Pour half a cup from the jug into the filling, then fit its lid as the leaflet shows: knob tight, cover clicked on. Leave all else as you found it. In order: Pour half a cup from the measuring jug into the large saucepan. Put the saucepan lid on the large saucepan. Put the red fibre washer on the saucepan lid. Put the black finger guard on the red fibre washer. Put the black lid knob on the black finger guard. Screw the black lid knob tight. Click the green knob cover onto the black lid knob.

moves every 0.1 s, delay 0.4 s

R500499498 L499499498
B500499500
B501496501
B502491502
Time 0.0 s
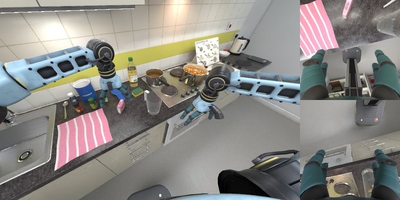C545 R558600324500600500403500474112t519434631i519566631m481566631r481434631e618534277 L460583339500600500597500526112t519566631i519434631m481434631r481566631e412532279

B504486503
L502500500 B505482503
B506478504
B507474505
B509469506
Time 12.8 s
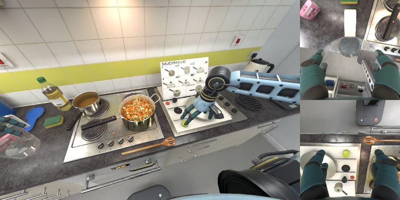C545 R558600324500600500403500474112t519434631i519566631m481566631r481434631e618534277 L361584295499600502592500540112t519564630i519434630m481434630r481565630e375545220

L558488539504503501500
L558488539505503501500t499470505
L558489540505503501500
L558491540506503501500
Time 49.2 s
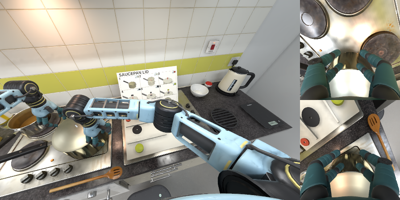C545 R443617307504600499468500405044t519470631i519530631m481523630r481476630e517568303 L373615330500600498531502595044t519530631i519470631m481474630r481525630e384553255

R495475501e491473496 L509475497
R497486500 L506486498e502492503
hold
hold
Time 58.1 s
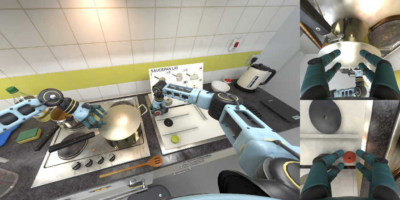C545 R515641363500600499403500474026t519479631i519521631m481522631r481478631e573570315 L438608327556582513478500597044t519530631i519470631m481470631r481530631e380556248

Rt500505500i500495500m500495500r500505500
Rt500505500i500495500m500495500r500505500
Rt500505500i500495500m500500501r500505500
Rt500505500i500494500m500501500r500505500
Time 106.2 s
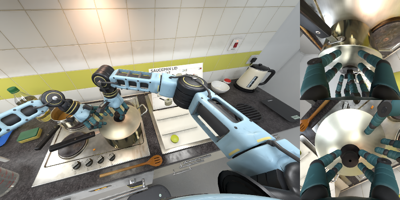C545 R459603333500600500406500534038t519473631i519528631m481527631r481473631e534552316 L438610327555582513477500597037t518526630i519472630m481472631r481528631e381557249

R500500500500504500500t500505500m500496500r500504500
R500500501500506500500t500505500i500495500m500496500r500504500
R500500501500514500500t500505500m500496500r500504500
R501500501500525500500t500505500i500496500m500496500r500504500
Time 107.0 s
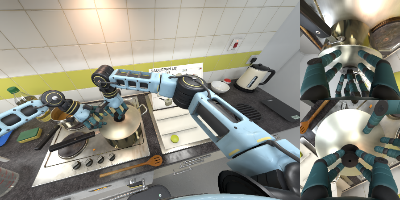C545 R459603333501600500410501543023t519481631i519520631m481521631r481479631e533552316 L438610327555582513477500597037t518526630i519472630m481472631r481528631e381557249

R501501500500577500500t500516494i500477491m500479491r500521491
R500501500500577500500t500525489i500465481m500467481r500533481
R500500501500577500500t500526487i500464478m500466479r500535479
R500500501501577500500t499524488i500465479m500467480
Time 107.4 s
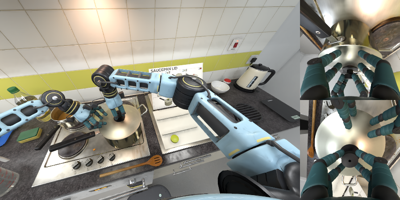C545 R459602333500600500454501589024t519480631i519520631m481519631r481481631e533552316 L437610327555582513477500597037t518526630i519472630m481472631r481528631e380557249

R500499501501577500500
R500499501500577500500t498521489
R500499501500578500500
R500499501500578500500 L501509500
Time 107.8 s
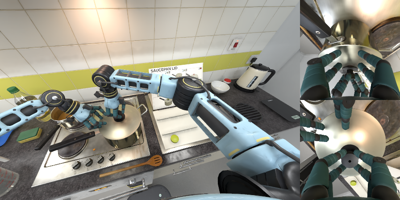C545 R459603333500600499537501593014t520486629i519516630m481515629r481485630e533553316 L437610327555582513477500597037t518526630i519472630m481472631r481528631e380557249

R500499501500578500500e500506499
R500499501500577500500
R500500501500577500500
R501500501500577500500
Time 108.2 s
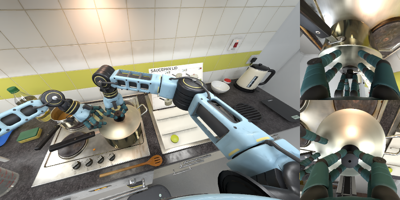C545 R459603333500600499595500532014t520486629i519516630m481515629r481485630e534554316 L437610327555582513477500597037t518526630i519472630m481472631r481528631e380557249

R501499501500577500500
R501499501500578500500
R501499501500578499500
R501499501500578499500
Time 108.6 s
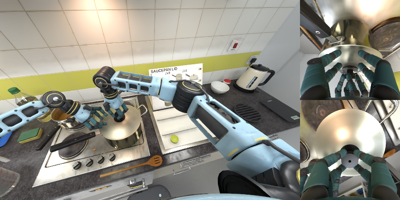C545 R459604333499600500586501449014t520486629i519516630m481515629r481485630e534557316 L437612327555582513477500597037t518526630i519472630m481472631r481528631e381557249

R501499501499577500500 L501508500
R501499501500577500500
R501499500500577500500
R501499500500577500500
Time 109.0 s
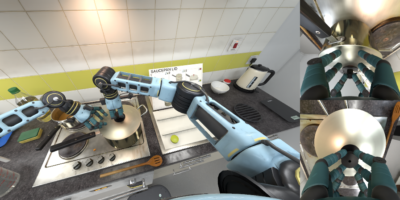C545 R459604333500600501517501401014t520486629i519516630m481515629r481485630e534558316 L438611327555582513477500597037t518526630i519472630m481472631r481528631e381557249

R501499500500577500500
R501499500500573500500
R501499500500554500500
hold
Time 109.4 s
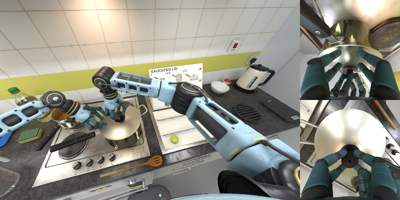C545 R459604333500600501436501423014t520486629i519516630m481515629r481485630e533559316 L438611327555582513477500597037t518526630i519472630m481472631r481528631e381557249

hold
Rt498519491i500469482m500471483r500530482
Rt498514494i500475488m500478489r500523488
hold
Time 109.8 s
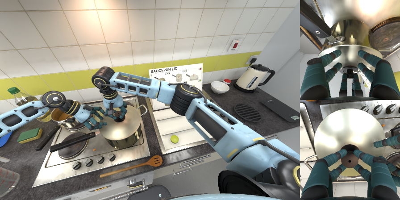C545 R459604333501600501401501487014t520486629i519516630m481515629r481485630e533560315 L438611327555582513477500597037t518526630i519472630m481472631r481528631e381557249

hold
Rt499514494i500475488
Rt499508497i500483493m500485494r500516493
R501500500500499500500t499497500i500498499m500500499r500501499
R501500500500497500500t499489502i500509501m500510501r500490501
R501500500500490500500t499488502i500511501m500512501r500489501
R501500500500480500500t499489501i500511500m500512501r500488501
R501500501499460500500t499496500i500506500m500506500r500494500
R501500501499442500500i500501500m500501500r500498500
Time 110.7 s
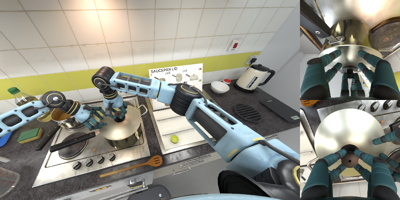C545 R459604333500600501400500492017t520484630i519517630m481516630r481483630e533560315 L438611327555582513477500597037t518526630i519472630m481472631r481528631e381557249

R500500501500430500500r500501500
R500500500500424500500t500501500
R500500500500423500500
R501500500500422500500
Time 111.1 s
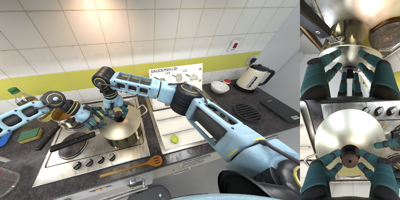C545 R459604333500600501404501472040t519472631i519528631m481528631r481472631e533560315 L437612327555582513477500597037t518526630i519472630m481472631r481528631e381557249

R501500501500422500500
R501500501500422500500
R500500501500422500500
R500500500500422500500
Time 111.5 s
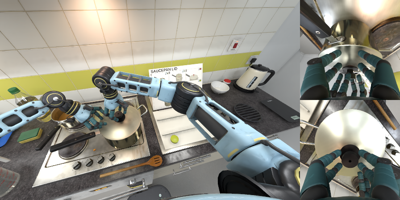C545 R459604333500600500454500411038t519473631i519527631m481527631r481473631e533558316 L438611327555582513477500597037t518526630i519472630m481472631r481528631e381557249

R500500500500421500500
R501500500500421500500
R500500500500422500500
R500500501500422500500
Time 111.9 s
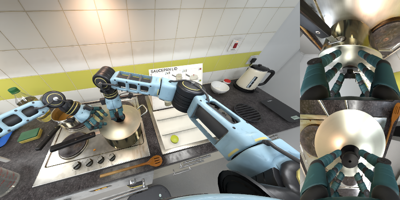C545 R459604333500600500538500408038t519473631i519527631m481527631r481473631e533556316 L438611327555582513477500597037t518526630i519472630m481472631r481528631e381557249

R500500501500422500500
R501500501500422500500
R501500500500422500500
R501500500499422500500
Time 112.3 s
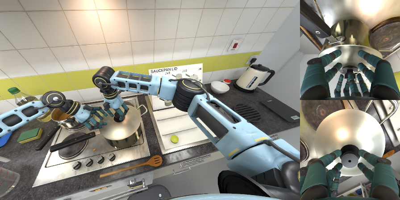C545 R459604333500600500596500471038t519473631i519527631m481527631r481473631e533555316 L438611327555582513477500597037t518526630i519472630m481472631r481528631e381557249

R500500500499422500500
R500500501499422500500
R500501501500422501500
R500501501500421501500
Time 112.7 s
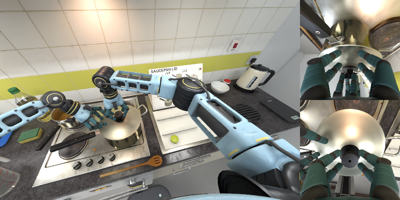C545 R459604333500600500584500554038t519473631i519527631m481527631r481473631e533554316 L438611327555582513477500597037t518526630i519472630m481472631r481528631e381557249

R501500500500421500500
R501500500500422500500
R501500500500422500500
R500500501500426500500
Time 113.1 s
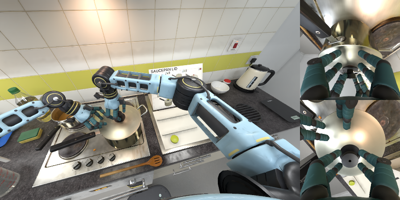C545 R459604333501600500512500599038t519473631i519527631m481527631r481473631e533553316 L438611327555582513477500597037t518526630i519472630m481472631r481528631e381557249

R500500501500446500500
hold
R500501500500488500500
hold
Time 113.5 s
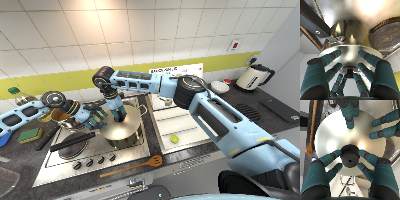C545 R459604333500600500431500573038t519473631i519527631m481527631r481473631e534553316 L438611327555582513477500597037t518526630i519472630m481472631r481528631e381557249

hold
hold
R501500500500502500500t500505500i500495500m500496500r500505500
R501500500500503500500
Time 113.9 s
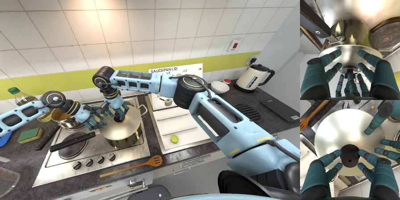C545 R459604333500600500406500534038t519473631i519527631m481527631r481473631e534552316 L438611327555582513477500597037t518526630i519472630m481472631r481528631e381557249

R501500501500504500500t500505500i500495500m500496500r500505500
R500500501500506500500t500505500i500495500m500496500r500505500
R500500501500514500500t500505500i500495500m500496500r500505500
R500500500500525500500t500505500i500495500m500496500r500505500e498503500
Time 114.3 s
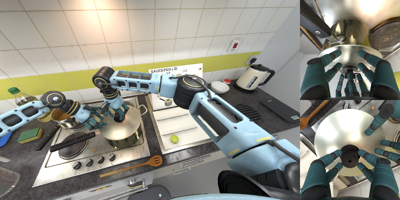C545 R459604333500600500406500533033t519475631i519525631m481526631r481475631e534552316 L438611327555582513477500597037t518526630i519472630m481472631r481528631e381557249

R500500500500544500500t500501500i500499500m500496500r500505500 Le501502502
R500500500499560500500i500501500m500496501r500499500e499506499
R500500501499571500500t500506498i500491497m500494498r500507497
R501501501500575500500t500516493i500476490m500479491r500522490
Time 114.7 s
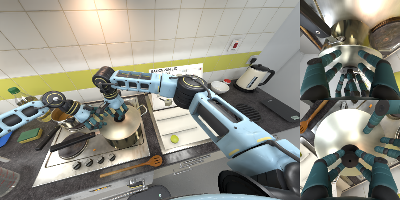C545 R459604333500600500409500542023t519481631i519520631m481521631r481481631e534552316 L438611327555582513477500597037t518526630i519472630m481472631r481528631e381557249

R501501501500577500500t500525488i500465481m500467482r500535481
R501500500500577500500t500526487i500464478m500465479r500536478 L501509500
R501500501500577500500t499524488i500465479
R501499500500577500500
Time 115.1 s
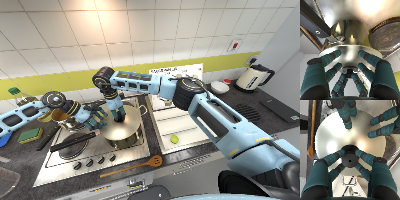C545 R459605333500600500453501588020t519482631i519518631m481518631r481482631e533554316 L438612327555582513477500597037t518526630i519472630m481472631r481528631e381557249

R501499500500577500500 L501508500
R501499500500578500500
R501499500500578500500
R501499500500578500500
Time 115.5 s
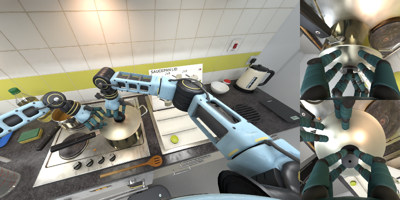C545 R459605333500600500537500593012t520487629i519515630m481516630r481485630e533555316 L438612327555582513477500597037t518526630i519472630m481472631r481528631e381557250

R500499500500577500500
R500499500500577500500
R500499500500577500500
R501499501500577500500
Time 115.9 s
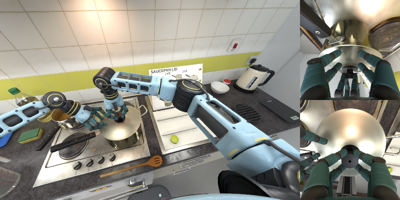C545 R459605333500600500595500532012t520487629i519515630m481516630r481485630e534556316 L438612327555582513477500597037t518526630i519472630m481472631r481528631e381557249

R501499501500577500500
R501500501500577500500
R501499501500578500500
R501499501500578500500
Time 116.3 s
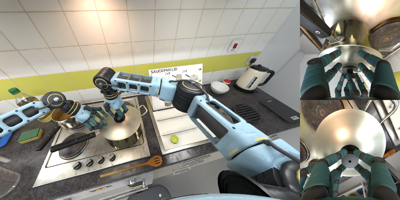C545 R459605332500600500586500449012t520487629i519515630m481516630r481485630e534557316 L438612327555582513477500597037t518526630i519472630m481472631r481528631e381557249

R501499501500578500500
R501499501500577500500e496507499
R501500501500577500500
R501500501499577500500
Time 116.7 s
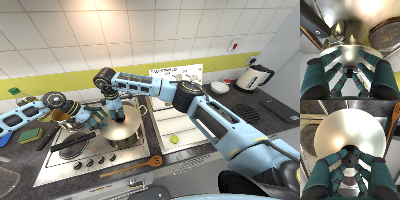C545 R459605333499600500517500401012t520487629i519515630m481516630r481485630e534557316 L438612327555582513477500597037t518526630i519472630m481472631r481528631e381557250

R501499501499578500500
R501499501500574500500
R501499500500554499500
hold
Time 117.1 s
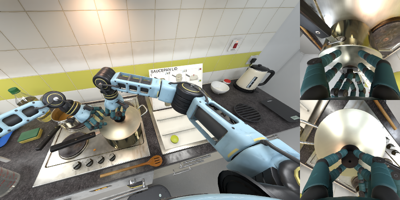C545 R459604333500600501436500423012t520487629i519515630m481516630r481485630e533559316 L438612327555582513477500597037t518526630i519472630m481472631r481528631e381557250

hold
hold
hold
hold
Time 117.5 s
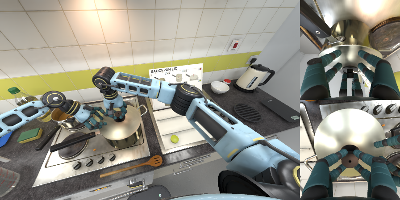C545 R459604333500600501401500487012t520487629i519515630m481516630r481485630e533560315 L438612327555582513477500597037t518526630i519472630m481472631r481528631e381557250

Rt499518491i500469482m500470483r500531482
Rt499506497i500484493m500485493r500516493
R501499501500499500500t499491501i500504500m500504500r500496500
R501499501500497500500t499486502i500511501m500511501r500489501
R501500501500490500500t499486502i500512501m500511501r500488501
R501500500500480500500t498491501i500511501m500510501r500489501
R500501500500460500500t499497500i500505500m500504500r500496500
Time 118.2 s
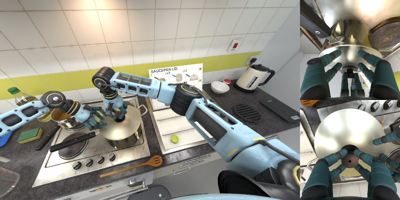C545 R459604333500600500400501492014t521486629i519516630m481517630r481484630e533560315 L438612327555582513477500597037t518526630i519472630m481472631r481528631e381557249

R500500500499442500500t499501500i500501500m500501500
R500500501499429500500i500499500m500499500r500501500
R500500501500424500500t500501500
R501500501500423500500i500499500
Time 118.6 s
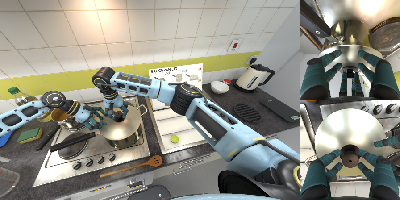C545 R459604333500600501402501478040t519472631i519528631m481528631r481472631e533560315 L437612327555582513477500597037t518526630i519472630m481472631r481528631e381557249

R501500500500422500500
R501500500500422500500
R500500500500422500500
R500500500500422500500
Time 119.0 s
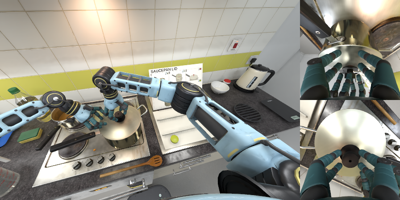C545 R459604333500600500445500417039t519473631i519528631m481528631r481472631e533558316 L437612327555582513477500597037t518526630i519472630m481472631r481528631e381557250

R500500500500422500500
R500501501500422500500
R500501501500422500500
R500500501500421500500
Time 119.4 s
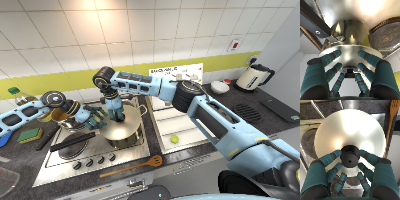C545 R459604333500600500528500404038t519473631i519528631m481527631r481473631e533557316 L437612327555582513477500597037t518526630i519472630m481472631r481528631e381557250

R501500500500421500500
R501500500500422500500
R501500500500422500500
R500500501500422500500
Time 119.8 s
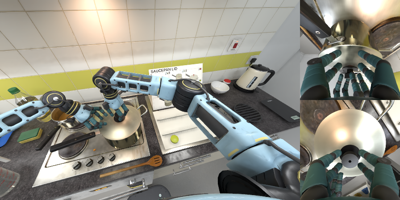C545 R459604333500600500592500460038t519473631i519527631m481527631r481473631e533556316 L437612327555582513477500597037t518526630i519472630m481472631r481528631e381557250

R500500501499422500500
R500500501499422500500
R500500500499422500500
R500500500500421501500
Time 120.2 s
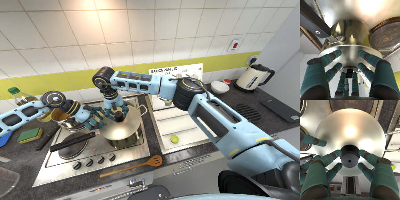C545 R459604333500600500589500545038t519473631i519527631m481527631r481473631e533554316 L437612327555582513477500597037t518526630i519472630m481472631r481528631e381557250

R500500500500421501500
R501500501500422500500
R501500501500422500500
R500500501500422500500
